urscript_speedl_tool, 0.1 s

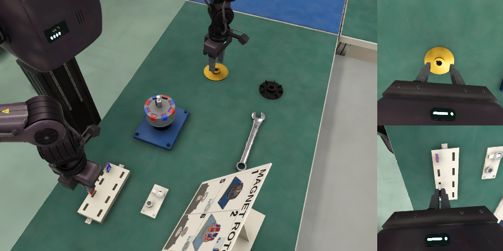R -272 738 323, 0 100 0, 93 0 -38, 4. L 90 766 800, 0 100 0, -57 0 -82, 48. Base. Camera 812, -1 82 57, 100 1 0

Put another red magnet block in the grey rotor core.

speedl(in_tool([0.105, 0.014, -0.185, 0.00, 0.00, 0.25]), a=5) # right
rq_move(254) # right
speedl(in_tool([-0.003, 0.003, -0.003, 0.00, 0.00, 0.00]), a=5) # left
rq_move(143) # left
set_base([0.000, 0.000, 0.00])
